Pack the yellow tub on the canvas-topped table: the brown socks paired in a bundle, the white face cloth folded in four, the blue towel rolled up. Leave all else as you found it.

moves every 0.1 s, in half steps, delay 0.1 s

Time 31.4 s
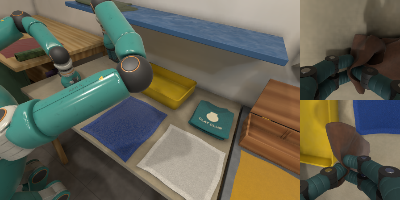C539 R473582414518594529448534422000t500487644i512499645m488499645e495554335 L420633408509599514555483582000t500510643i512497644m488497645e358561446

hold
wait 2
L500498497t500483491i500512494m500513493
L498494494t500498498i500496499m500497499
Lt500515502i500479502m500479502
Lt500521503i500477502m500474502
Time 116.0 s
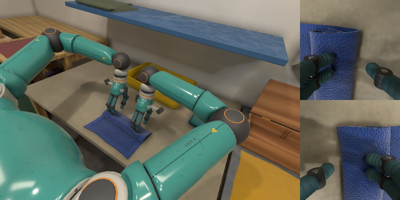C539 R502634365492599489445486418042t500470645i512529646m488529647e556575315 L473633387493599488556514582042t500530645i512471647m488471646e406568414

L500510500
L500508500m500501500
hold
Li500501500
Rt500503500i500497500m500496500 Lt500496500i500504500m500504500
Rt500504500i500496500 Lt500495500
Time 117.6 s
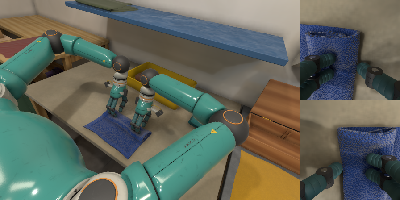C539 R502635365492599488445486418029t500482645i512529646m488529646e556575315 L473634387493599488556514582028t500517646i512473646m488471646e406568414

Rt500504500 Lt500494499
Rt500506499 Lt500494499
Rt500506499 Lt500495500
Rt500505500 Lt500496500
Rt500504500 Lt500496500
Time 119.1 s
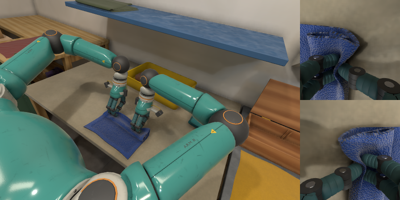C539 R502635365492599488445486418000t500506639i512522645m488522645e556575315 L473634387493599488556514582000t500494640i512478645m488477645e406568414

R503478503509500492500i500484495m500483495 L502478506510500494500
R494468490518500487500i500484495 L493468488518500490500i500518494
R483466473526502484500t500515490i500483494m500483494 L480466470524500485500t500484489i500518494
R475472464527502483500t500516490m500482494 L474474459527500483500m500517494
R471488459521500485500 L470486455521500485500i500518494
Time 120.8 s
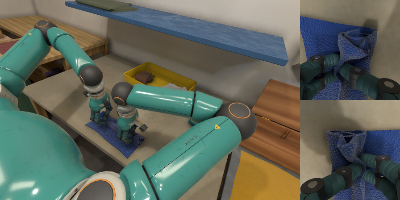C539 R492632350510599514444517419000t500507641i512521646m488521646e555567313 L462631371509599514555484582000t500494641i512479645m488479645e403559412

R497498497t500516488 L497496497t500484489
R495494494t500504495i500487496m500487496 L496494495t500495496i500512497m500511497
Rt500481502i500499499m500498499 L496496495t500518503i500501500m500501500
Rt500466505i500507501m500507501 Lt500529504i500493501m500493501
Rt500467504i500510501m500510501 Lt500534504i500490501m500490501
Rt500477502 Lt500524502
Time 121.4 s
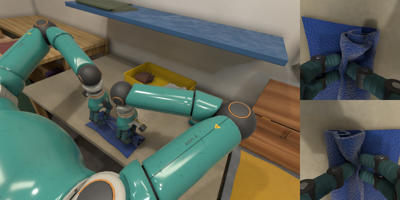C539 R491632349510599514444517419022t500484645i512523646m488523646e555567313 L462630370509599514555484582021t500515644i512477646m488477646e402559411

Rt500491500 Lt500511501m500496501
Rt500498500m500501500 Lt500502500i500499500
hold
R499498498 L500496500
R496486495 L499484496
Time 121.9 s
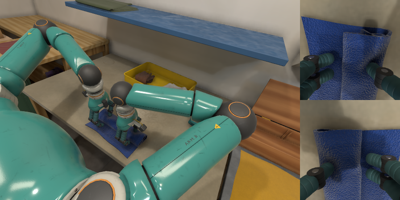C539 R491632349510599514444517419042t500470645i512529646m488529646e555567313 L462630370509599514555484582042t500531645i512471646m488471647e402559411

R495472494 L496472493
R499460496 L499460496
R504456505497500503500 L504456505497500503500
R515472521488500507500 L515470524488500507500
R524490535480500514500 L525490539479500512500
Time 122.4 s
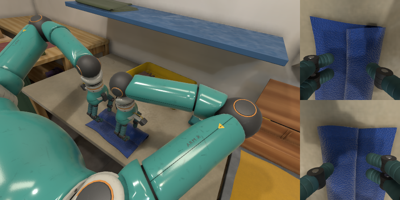C539 R492623350507599511444513418042t500470645i512529646m488529646e555563311 L462621371506599510556488582042t500530645i512471646m488471647e400555411

R528504539473498517500 L530504548474500516500
R526510538471498519500 L529512544473500517500
R519524529479500515500 L521526532479500515500e516526507
R511540517486500509500 L512540521486500509500e515526506
R505548506493500504500 L505548509e512528505
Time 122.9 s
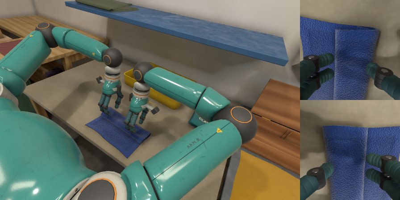C539 R497628358493599489445487418042t500470645i512529646m488529646e556571313 L469626380493599489556513582042t500530645i512471646m488471647e403563413

R503548503498500501500 L501548502498500501500e507520505
R500538500 L500538500e505516503
R499524498 L500524500
R499512498
hold
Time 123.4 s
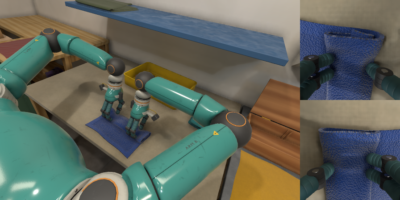C539 R498635358493599489445487418042t500470645i512530646m488529646e557575314 L469634380492599489556514582042t500530645i512471646m488471647e404567414

Ri500499500
hold
R499504498t500499501 L499500498
R499492498 L499488498
R501478502e497482497 L501476502t500499501
R505468509t500500501 L505466509
R510470515 L510470515
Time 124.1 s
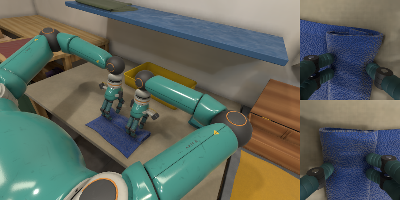C539 R498632359493599489445487418043t500469646i512529646m488529646e556572313 L469631381492599488556514582042t500530646i512471646m488471647e404566413

R515494521t500501500 L515494521
R518522524 L514522523t500501499
R513532518 L510532515
R505530509 L505528506
R501520502 L501522502
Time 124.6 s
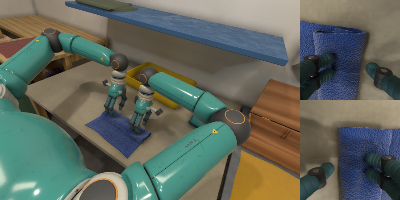C539 R501634364492599488445486418042t500470646i512529646m488529646e556575315 L472632385492599488556514582042t500530645i512471646m488471647e406568414

R500514500 L500514500
L500508500
hold
Rt500499500 Li500500501
hold
Rt500505500i500495500m500495500 Lt500496501i500504501m500505500
Lt500496500i500505500
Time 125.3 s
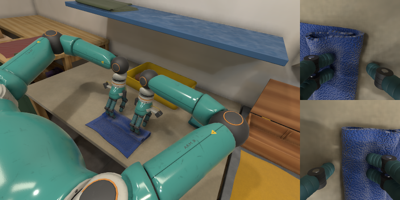C539 R501635364492599489445487418042t500470645i512529646m488529646e556576315 L472634385492599488556514582042t500530645i512471647m488471647e406569414

Lt500495500i500505500m500505500
Rt500505500i500495500m500495500 Lt500495500i500506500m500505500
Rt500505500i500495500m500495500 Lt500495500m500505500
Rt500505500i500495500m500495500 Lt500495500i500506500m500506500
R501508502t500505500i500495500m500495500 Lt500495500i500501500
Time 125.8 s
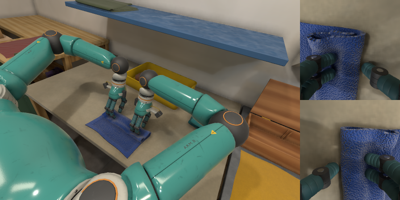C539 R501636363492599488445486418031t500478645i512527647m488527647e556576315 L472634385492599488556515582032t500523645i512474647m488473647e406569414

Rt500505500i500494500m500494500 Lt500495500m500503499
Rt500505500 Lt500495500i500501499m500501499
Rt500505500i500499499m500499499 Lt500495500
Rt500505500 Lt500495500m500501500
Rt500505500 Lt500495500i500501500m500501500
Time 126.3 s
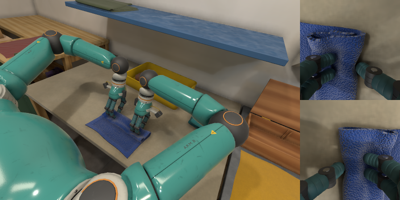C539 R501636363492599488445486418024t500486645i512526647m488527647e556576315 L472634385492599488556515582025t500515645i512473647m488473647e406569414

Rt500505500i500499500m500499500 Lt500495500i500501500
Rt500505500i500500501m500500501 Lt500495500m500501500
Rt500505500 Lt500495500i500501500
Rt500505500 Lt500495500m500501500
Rt500505500 Lt500495500i500501500
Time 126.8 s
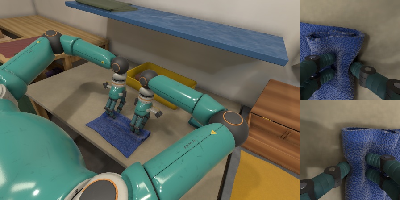C539 R501636364492599488445486418019t500492646i512528647m488529647e556576315 L472634385492599488556515582019t500508646i512472647m488472647e406569414

Rt500506500i500499500m500499500 Lt500495500m500501500
Rt500507497i500494499m500494499 Lt500498499
Rt500516490i500485496m500485496 Lt500489494i500510498m500511498
Rt500524484i500477493m500477493 Lt500480487i500519495m500519495
Rt500522485i500477493m500477493 Lt500476484i500523493m500523493
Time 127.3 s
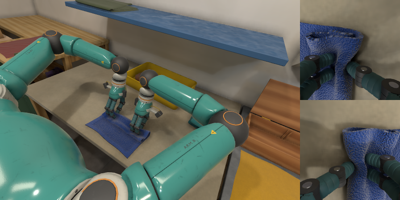C539 R501636364492599488445486418007t500501642i512525646m488526646e556576315 L472634385492599488556515582009t500500643i512474646m488473646e406569414

R505506503 L502506506t500482487
R510504512t500518488i500480494 L507502515t500483489
R517500520 L515498524
R523494530 L521492535
R524486535503500497500 L521486535504500499500m500519494e512488495
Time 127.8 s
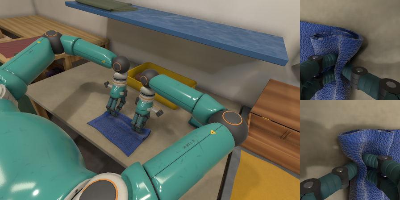C539 R503635366492599488445486418004t500502642i512523646m488524646e556576316 L474634388492599488556515582003t500497641i512477646m488476646e407569414

R513480518508500494500 L511480517510500494500t500482488
R498474494515502490500 L498474494517500489500i500519494m500519494
R483474473520502486500t500519487 L481474474520500486500
R475474464523500486500 L474474459521500485500
R473482458521500488500e505472481 L470482455520500486500m500519494
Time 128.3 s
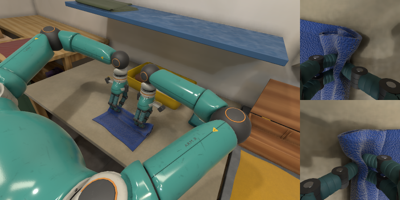C539 R503629367500600500444500417004t500502642i512523646m488523646e556570313 L474628388500600500556499583003t500497642i512478646m488477646e403562413

R471492456518500487500e501476489 L470490455518500487500
R470504458512500490500e496482498 L470502455514500491500
R470512458508500494500e497492503 L470510455509500495500t500481487
R473518458 L471518456
R475520464502500499500 L475522461502500499500
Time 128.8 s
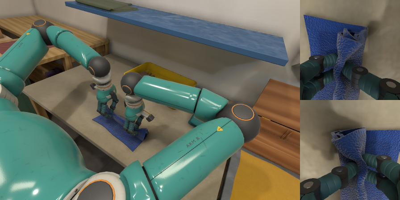C539 R495629355509599513444516418004t500502642i512522646m488523646e556567312 L466627376509599514555483582003t500498642i512478646m488477646e401559412

R481522471 L480522470
R485516479 L485516479e506496498
R493508488 L493508488e504498499
Le503502500
hold
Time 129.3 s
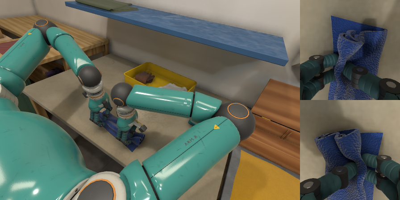C539 R492633350510599513444517419004t500502642i512522646m488523646e555568314 L462631370510598515555482582003t500498642i512478646m488477646e403559412

hold
R497498497t500519488 L497498497t500482488
R496494495t500506494i500488496m500487496 L496494495t500494495i500512497m500512497
Rt500484502i500499500m500498500 L496496495t500517502i500501500m500501500
Rt500473503i500506501m500505501 Lt500526503i500493501m500494501
